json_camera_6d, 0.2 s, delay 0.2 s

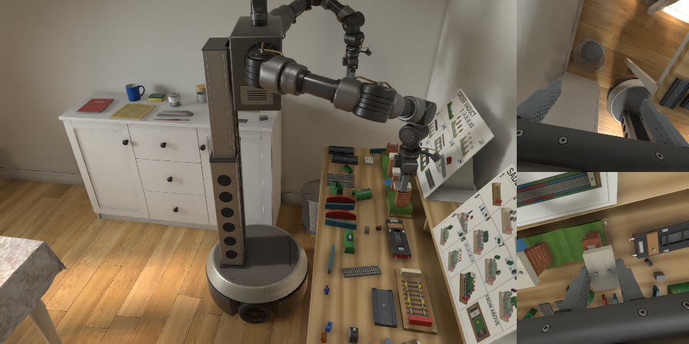R 518 45 1338, 3 84 55, -18 54 -82, 35. L 471 -476 1919, 3 84 54, -6 54 -84, 110. Base. Camera 1716, -3 -84 -54
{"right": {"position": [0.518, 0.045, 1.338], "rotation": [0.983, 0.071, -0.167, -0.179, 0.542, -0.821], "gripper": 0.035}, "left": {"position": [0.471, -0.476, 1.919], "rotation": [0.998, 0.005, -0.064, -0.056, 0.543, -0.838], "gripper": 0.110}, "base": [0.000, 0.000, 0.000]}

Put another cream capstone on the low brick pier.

{"right": {"position": [0.533, 0.050, 1.353], "rotation": [0.982, 0.076, -0.171, -0.185, 0.537, -0.823], "gripper": 0.025}, "left": {"position": [0.471, -0.475, 1.919], "rotation": [0.998, 0.005, -0.063, -0.056, 0.543, -0.838], "gripper": 0.110}, "base": [0.000, 0.000, 0.000]}
